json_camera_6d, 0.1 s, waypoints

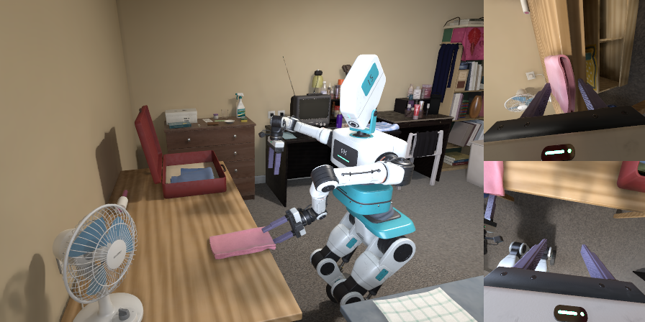R 169 43 1629, -5 95 32, -23 -32 92, 88. L 115 337 1349, -90 42 -10, 35 85 39, 70. Base. Camera 783, -2 -94 -34
{"right": {"position": [0.169, 0.043, 1.629], "rotation": [-0.972, 0.032, -0.232, -0.229, -0.325, 0.918], "gripper": 0.088}, "left": {"position": [0.115, 0.337, 1.349], "rotation": [-0.253, -0.319, 0.914, 0.354, 0.848, 0.394], "gripper": 0.070}, "base": [0.000, 0.000, 0.000]}

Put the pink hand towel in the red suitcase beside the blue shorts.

{"right": {"position": [0.169, 0.044, 1.629], "rotation": [-0.972, 0.022, -0.234, -0.229, -0.320, 0.919], "gripper": 0.088}, "left": {"position": [0.115, 0.337, 1.349], "rotation": [-0.250, -0.323, 0.913, 0.355, 0.847, 0.396], "gripper": 0.030}, "base": [0.000, 0.000, 0.000]}
